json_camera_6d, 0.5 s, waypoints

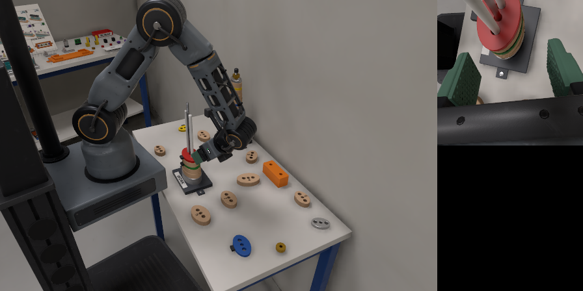R -39 22 1002, -51 29 81, 69 -41 59, 74. Base. Camera 723, 0 -83 -56
{"arm": {"position": [-0.039, 0.022, 1.002], "rotation": [-0.504, -0.864, -0.005, 0.694, -0.408, 0.593], "gripper": 0.074}, "base": [0.000, 0.000, 0.000]}

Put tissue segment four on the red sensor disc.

{"arm": {"position": [0.035, 0.038, 1.021], "rotation": [-0.871, -0.491, 0.022, 0.320, -0.533, 0.783], "gripper": 0.074}, "base": [0.000, 0.000, 0.000]}
